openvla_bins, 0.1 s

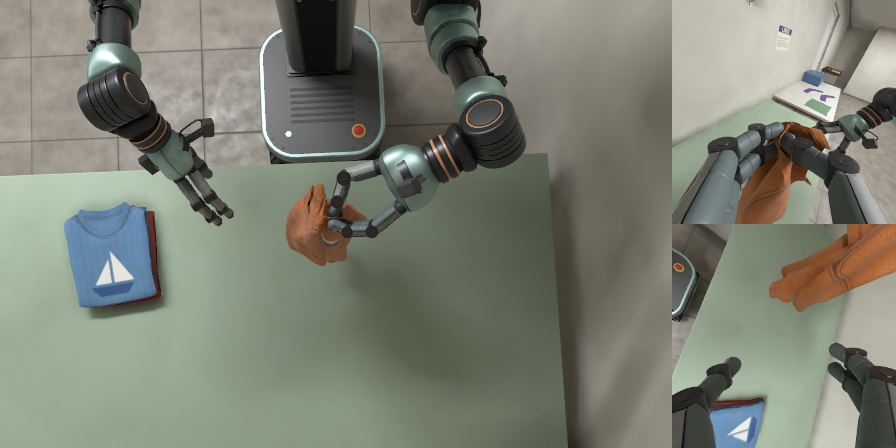R -211 -54 907, 39 50 77, 37 68 -63, 96, tips 0 -56 146, 12 57 147, -12 57 147. L -1 -12 735, -85 45 27, -49 -86 -13, 0, tips 0 4 142, 12 -8 145, -12 -9 145. Base. Camera 1215, 1 -6 -100

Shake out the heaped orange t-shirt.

130 127 126 129 138 136 179 128 126 128 128 129 128 128 129 128 128 128 128 128 128 128 0 128 128 128 128 128 128 128 128 128 128 128 128
